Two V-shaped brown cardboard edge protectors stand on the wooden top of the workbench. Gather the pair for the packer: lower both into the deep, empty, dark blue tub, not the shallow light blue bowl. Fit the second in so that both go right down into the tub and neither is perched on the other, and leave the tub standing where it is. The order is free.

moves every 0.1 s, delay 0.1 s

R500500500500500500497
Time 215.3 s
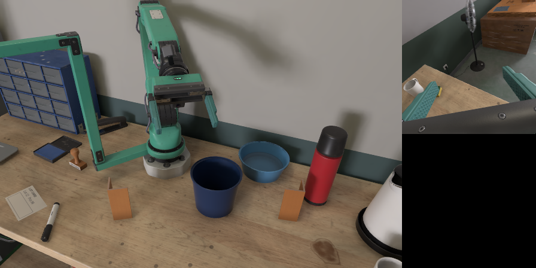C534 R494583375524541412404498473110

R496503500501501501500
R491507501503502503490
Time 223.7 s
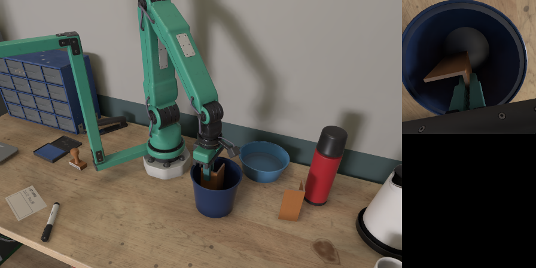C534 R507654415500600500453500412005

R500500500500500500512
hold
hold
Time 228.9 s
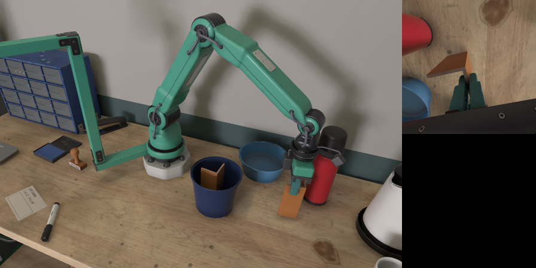C534 R566647396500600500481500402005

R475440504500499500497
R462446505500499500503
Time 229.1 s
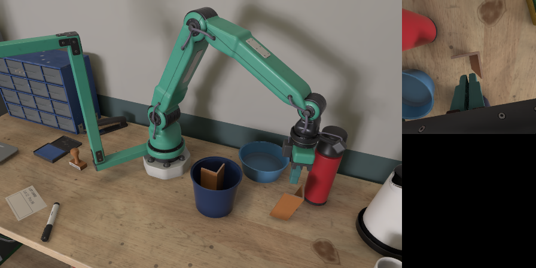C534 R564637396500600500482500402003

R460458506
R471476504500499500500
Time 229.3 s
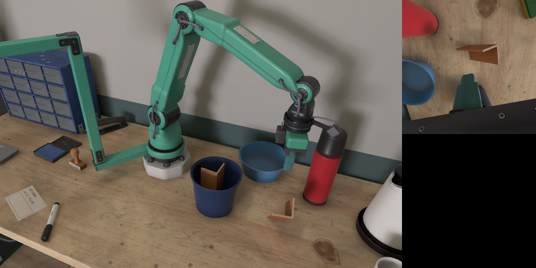C534 R557627397500600500483500402002

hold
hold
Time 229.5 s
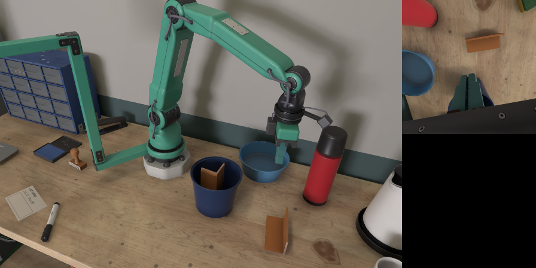C534 R552623398500600500483500401002

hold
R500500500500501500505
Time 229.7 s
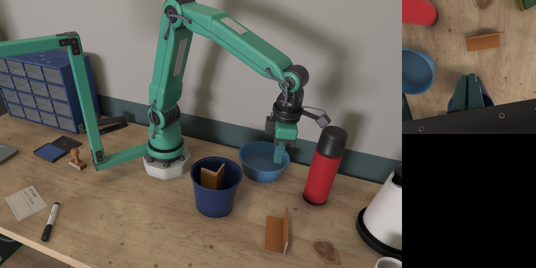C534 R552623398500600500483500401002

R501501498500503500500
R501503495500507500505
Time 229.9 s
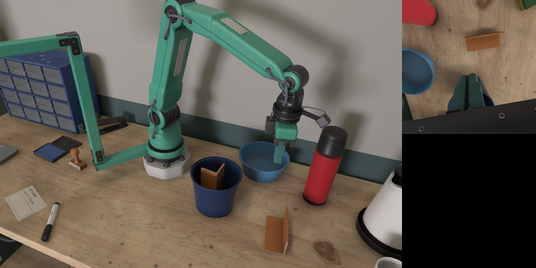C534 R552623398500600500483500401004

R502506491500512500500
R503509487500517500503
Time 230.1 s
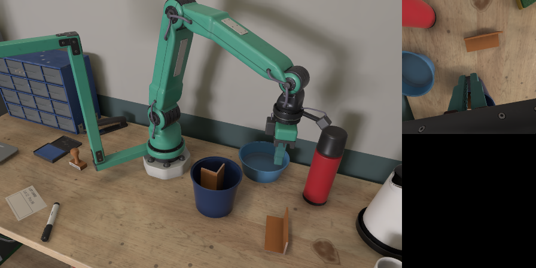C534 R552624397500600500478500402007

R503510485500521500500
R503511484500523500503
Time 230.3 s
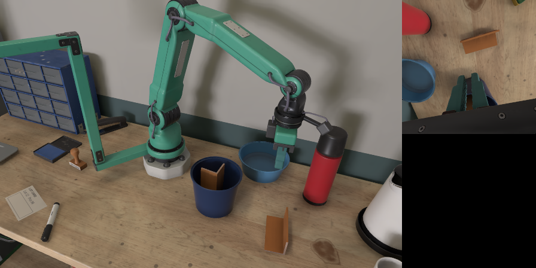C534 R553625395500600500468500405010

R503511483500523500500
R504511483500523500503
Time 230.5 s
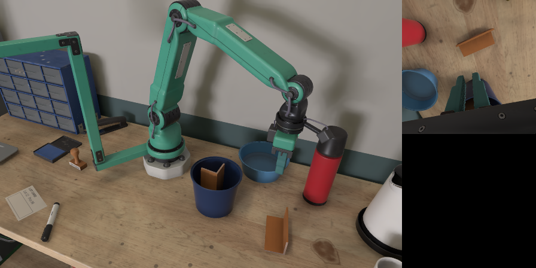C534 R553627392500600500455500411013

R504511483500523500500
R504511483500523500504
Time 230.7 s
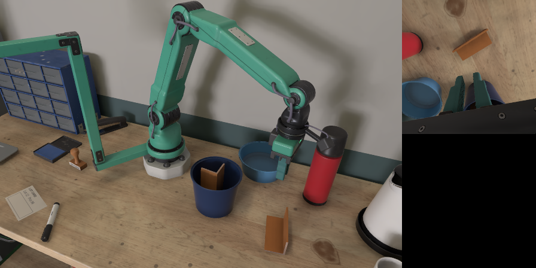C534 R554629389500600500443500418016

R503511483500523500500
R503511483500523500503
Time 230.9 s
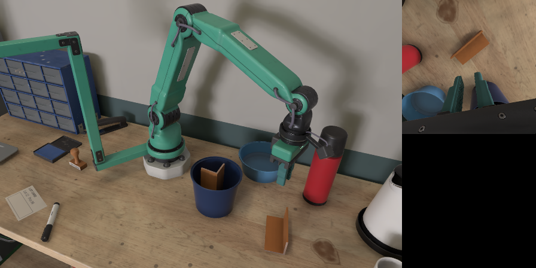C534 R555631386500600500432500426020

R503512483500523500500
R504513484500523500503
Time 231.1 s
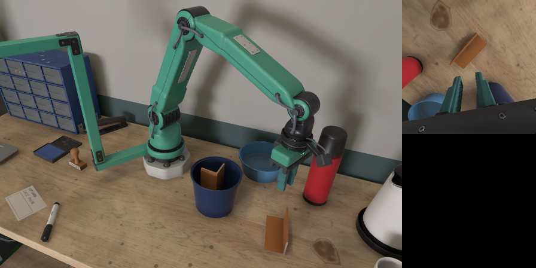C534 R555633383500600500423500437023

R503513484500523500500
R503513484500523500503
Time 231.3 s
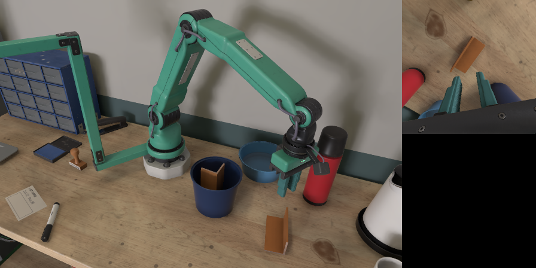C534 R556635380500600500415500448026

R503514484500523500500
R504515485499523500503
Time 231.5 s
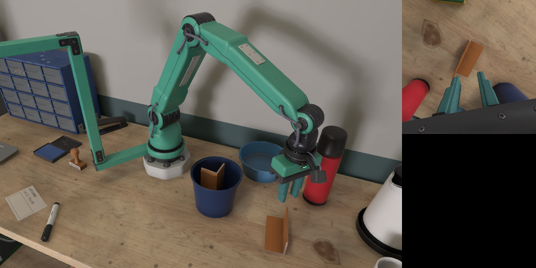C534 R556637378500600500408500460029

R503516485499524499500
R503518486499524500500
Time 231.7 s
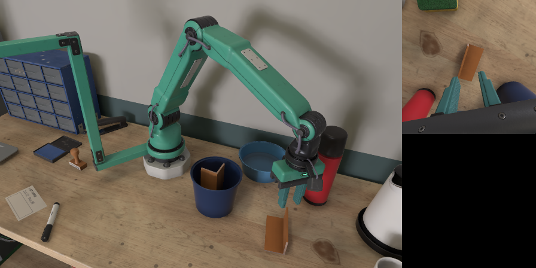C534 R557640375500600500404500474032

R503519487500523500500
R503521488500523500504
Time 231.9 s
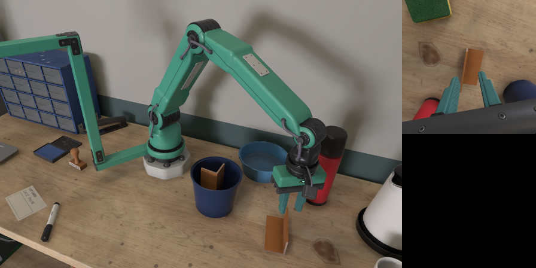C534 R557643372500600500401500488032

R502523489500522500500
R501524491500521500500
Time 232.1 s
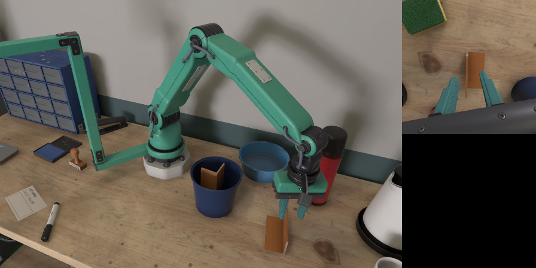C534 R558647370500600500400500502036

R501523494500518500500
R501518496500513500500
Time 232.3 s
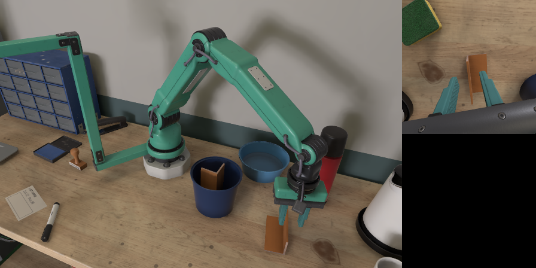C534 R558651369500600500401500514036

R500511499500507500500
R500505499
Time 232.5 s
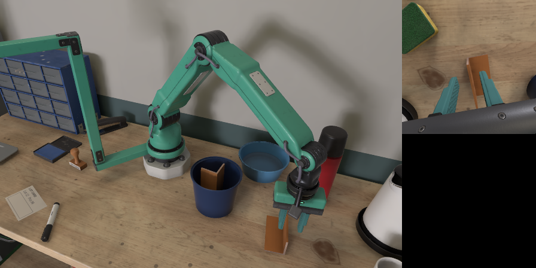C534 R558654368500600500402500522036

R500502500500501500500
hold
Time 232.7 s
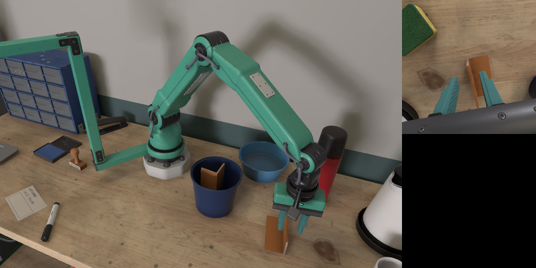C534 R558655368500600500403500523036

hold
R500506500
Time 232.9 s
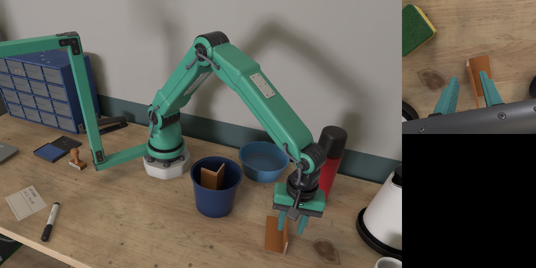C534 R558655368500600500403500524036

R501514500
R501525500
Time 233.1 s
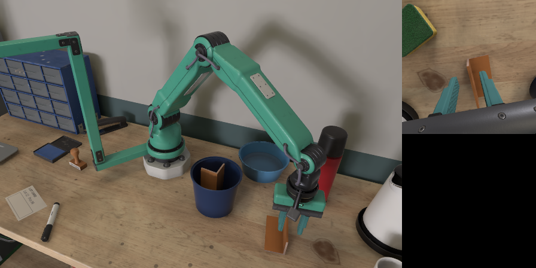C534 R558656368500600500403500524036

R501532500
R500532500
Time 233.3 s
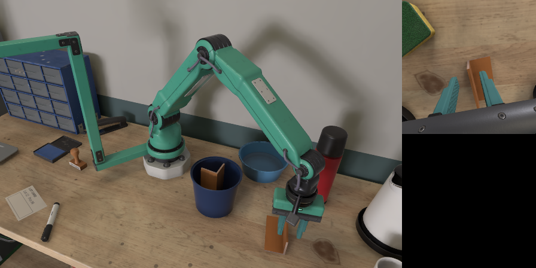C534 R558660368500600500403500524036

R500528500
R500521500
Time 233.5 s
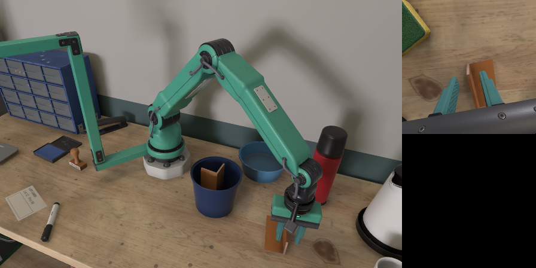C534 R558666368500600500403500524036

R500515500
R500511500
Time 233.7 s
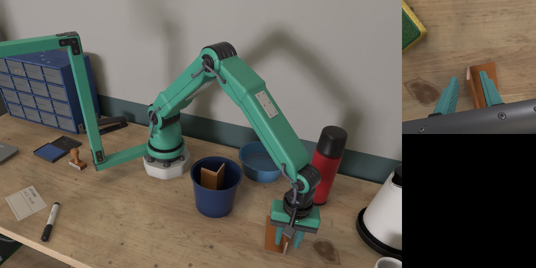C534 R559670368500600500403500524036

R500508500
R500505500
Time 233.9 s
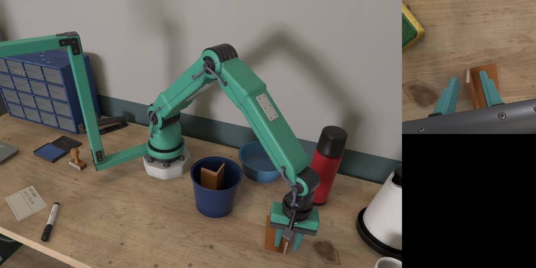C534 R559672368500600500403500524036

hold
hold
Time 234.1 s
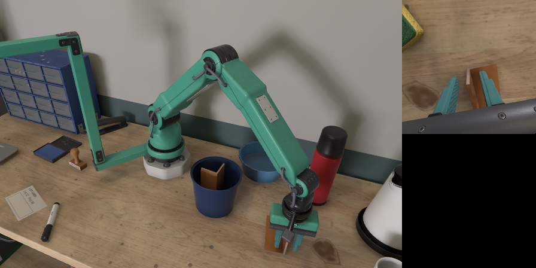C534 R559672368500600500403500524036

R500500500500500500464
hold
hold
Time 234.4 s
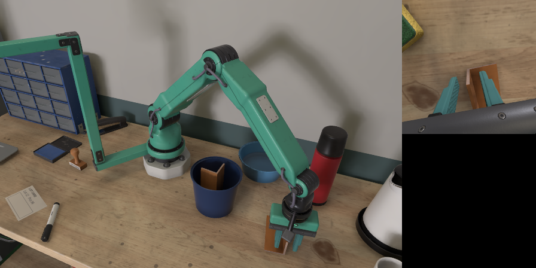C534 R558673368500600500403500524036

hold
hold
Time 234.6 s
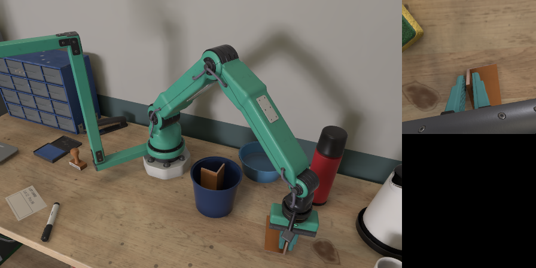C534 R559673368500600500403500524004

hold
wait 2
R500491500
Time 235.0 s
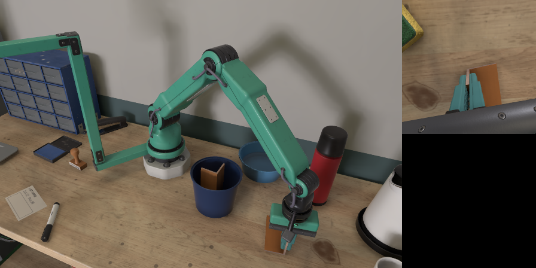C534 R559673368500600500403500524004

R500480500
R500463500
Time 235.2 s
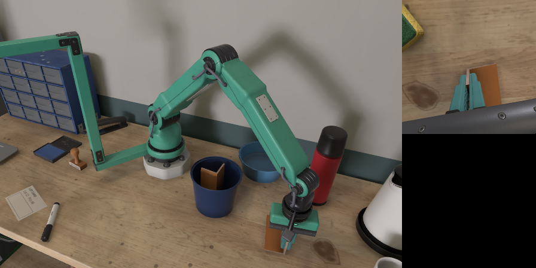C534 R558671368500600500403500524004

R500449500
R501439500499499499500
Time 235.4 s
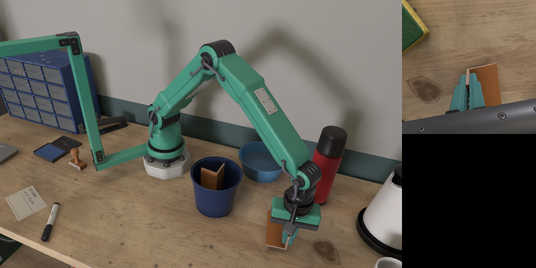C534 R558665368500600500403500524004

R503436500498498498500
R507441500494494495500
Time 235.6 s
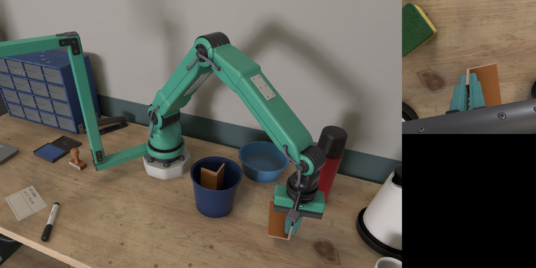C534 R559654368501600499403501523004

R511448499491490492500
R514462498488487490500
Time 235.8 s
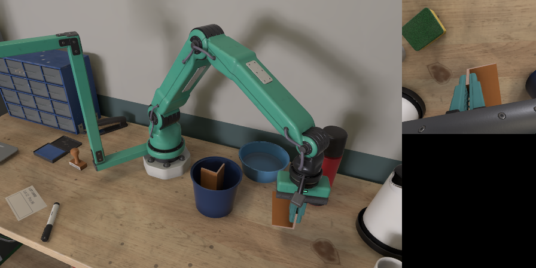C534 R560643368504600496402505519004

R516474498487485490500
R516485499486485490500
